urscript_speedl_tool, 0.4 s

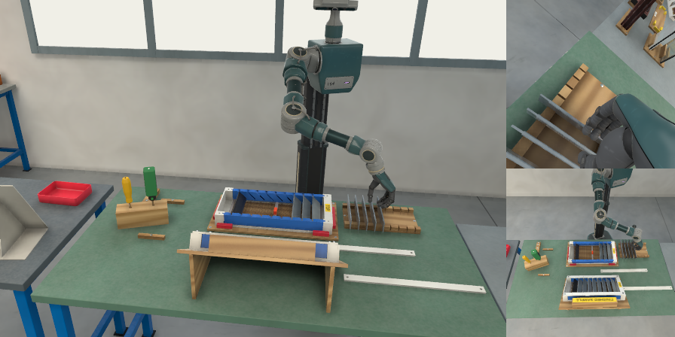R 482 840 1464, -26 96 3, 96 26 -10, 22, tips 12 23 124, 21 59 125, 4 60 125, -12 68 121, -28 70 109. Base. Camera 926, 0 43 90, 100 0 0

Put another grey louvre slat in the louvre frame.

speedl(in_tool([0.005, 0.084, 0.067, 0.15, 0.01, 0.04]), a=5)
rq_move(197)
set_thumb([0.000, 0.000, 0.000])
set_index([0.000, 0.000, 0.000])
set_middle([0.000, 0.000, 0.000])
set_ring([0.000, 0.000, 0.000])
set_little([0.000, 0.000, 0.000])
set_base([0.000, 0.000, 0.000])
